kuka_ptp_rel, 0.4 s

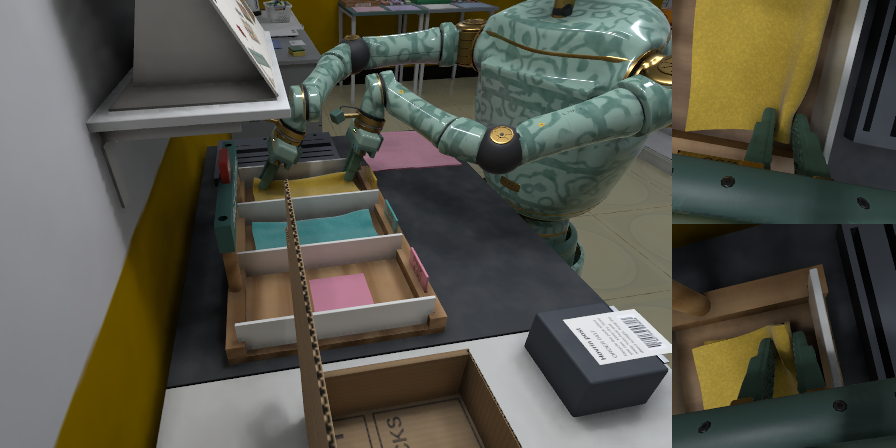R joints 101 33 -95 76 83 -82 93, 723 -255 45, 48 -17 -86, -34 -94 0, 19. L joints 84 -19 -73 67 80 -112 94, 531 -186 46, 33 -12 -94, -35 -94 0, 18. Torso joints 190. Base. Camera 1014 583 522, -41 -71 -57, -86 51 -1

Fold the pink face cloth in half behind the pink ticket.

R: PTP_REL {A1 1.70, A2 0.74, A3 0.70, A4 1.52, A5 2.03, A6 -2.53, A7 0.54}
R: GRIP(15.7)
L: PTP_REL {A1 1.68, A2 -0.07, A3 1.33, A4 1.30, A5 2.83, A6 -3.25, A7 2.08}
